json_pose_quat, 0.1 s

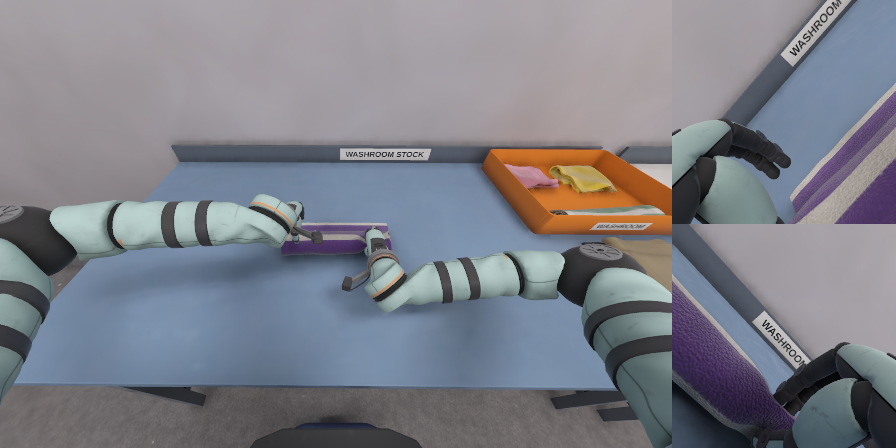R 563 -88 826, 53 -1 -85, 85 -2 53, 17, tips 14 24 105, 17 54 106, 4 55 105. L 573 95 881, 19 0 -98, -98 2 -19, 60, tips 13 -3 104, 18 -75 106, 3 -75 105. Base. Head 0 34. Camera 190 0 1297, 69 0 -72, 0 -100 0
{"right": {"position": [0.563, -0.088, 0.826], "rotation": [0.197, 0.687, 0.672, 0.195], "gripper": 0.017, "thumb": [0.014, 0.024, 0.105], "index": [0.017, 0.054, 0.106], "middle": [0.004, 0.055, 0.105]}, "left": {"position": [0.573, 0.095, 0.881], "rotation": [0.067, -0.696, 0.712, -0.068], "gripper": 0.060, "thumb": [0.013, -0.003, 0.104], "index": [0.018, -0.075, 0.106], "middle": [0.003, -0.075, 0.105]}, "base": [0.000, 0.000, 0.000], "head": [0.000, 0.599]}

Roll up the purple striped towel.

{"right": {"position": [0.564, -0.089, 0.824], "rotation": [0.196, 0.687, 0.672, 0.193], "gripper": 0.002, "thumb": [0.013, 0.026, 0.104], "index": [0.017, 0.052, 0.105], "middle": [0.004, 0.053, 0.105]}, "left": {"position": [0.564, 0.094, 0.879], "rotation": [0.110, -0.691, 0.706, -0.110], "index": [0.018, -0.074, 0.106], "middle": [0.003, -0.075, 0.106]}, "head": [0.000, 0.597]}
